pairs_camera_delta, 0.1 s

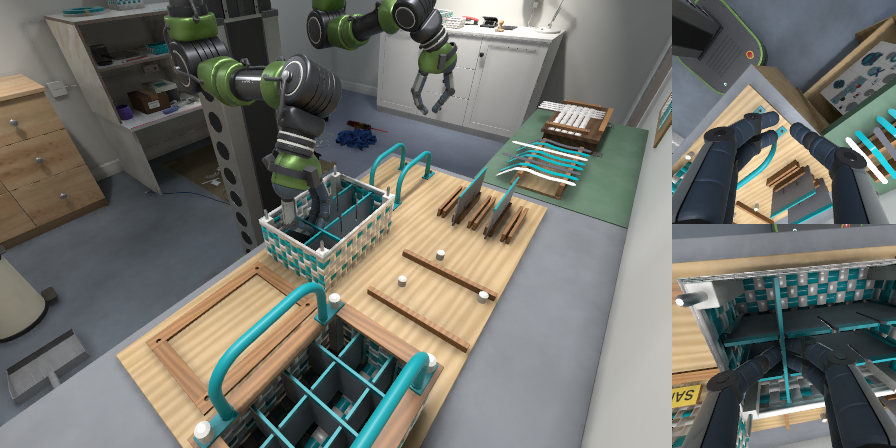R -44 2 599, 18 74 65, 62 -59 51, 1, tips 0 -10 145, 12 8 147, -12 8 147. L 247 -308 854, 2 77 64, 100 -4 1, 12, tips 0 15 145, 12 -14 147, -12 -14 146. Base. Camera 1273, -3 -77 -64

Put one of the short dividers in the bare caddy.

R: position x=+0 y=+0 z=+0 grip=+6 thumb thumb_x=+0 thumb_y=-4 thumb_z=+0 index index_x=+0 index_y=+4 index_z=+0 middle middle_x=+0 middle_y=+4 middle_z=+0 | L: position x=+0 y=+0 z=+0 grip=+1 thumb thumb_x=+0 thumb_y=+0 thumb_z=+0 index index_x=+0 index_y=+0 index_z=+0 middle middle_x=+0 middle_y=+0 middle_z=+0 | base forward=+0 left=+0 turn_left=+0.0
